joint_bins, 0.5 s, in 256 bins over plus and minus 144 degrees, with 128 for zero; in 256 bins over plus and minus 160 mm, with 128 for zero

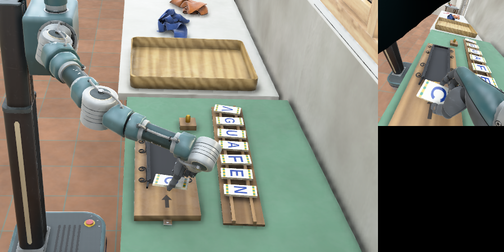R joints 75 65 -81 40 122 -111 -91, 427 -504 83, -40 8 -91, 22 98 -1, 30, tips 15 16 124, 15 75 125, 6 45 63, -10 43 56, -22 42 51. Torso joints 689. Base. Camera 312 -1788 1029, 10 86 -51, 99 -8 6

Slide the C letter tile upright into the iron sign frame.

125 126 127 127 124 126 118 37 128 128 128 128 128 128 128 128 128 128 128 128 128 128 128 128 128 128 128
